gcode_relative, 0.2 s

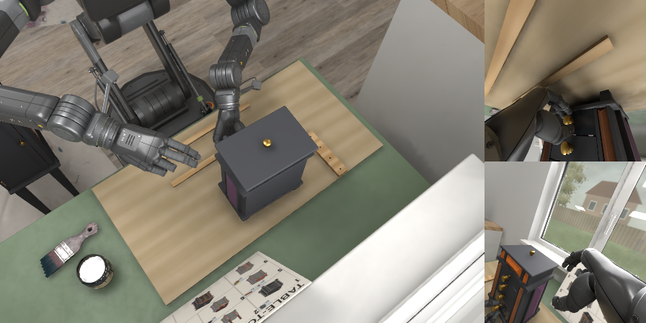R 619 -189 1088, 35 50 -79, 79 29 53, 60, tips 15 9 125, 24 84 125, 7 84 126, -10 40 66, -22 39 59. L 607 -12 847, 98 -18 -5, 13 42 90, 18, tips 14 -29 125, 24 -61 126, 7 -62 126, -10 -43 56, -22 -40 53. Base. Camera 1002 -327 1887, -34 26 -90, 59 80 1

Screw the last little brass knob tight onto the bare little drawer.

T1 G91 G1 X-0.1 Y0.4 Z0.1 A0.0 B0.0 C0.0 S60.3
T2 G91 G1 X-1.2 Y-0.7 Z0.1 A-19.8 B1.4 C-3.8 S21.0
T2 M100 (thumb) 0.9 1.4 0.0
